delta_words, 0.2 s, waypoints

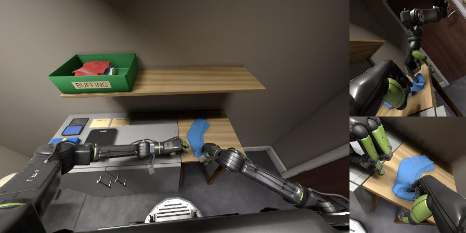R 159 618 258, -15 99 -5, -5 4 100, 36, tips 15 13 124, 15 85 126, 6 43 74, -10 40 66, -21 39 59. L 62 584 273, 68 73 12, -72 69 -11, 0, tips 21 -44 80, 18 -46 124, 6 -43 74, -10 -40 66, -22 -38 60. Base. Camera 1441, 0 74 67, 100 0 0

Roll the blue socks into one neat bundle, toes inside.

R left 1 down 5 near 3 tipaway 7 tipleft 1 open 3t500497500i500501500m499500500r500500499l500500500 L right 0t500499501i500499501m500500500r500500500l500500500 B500500500
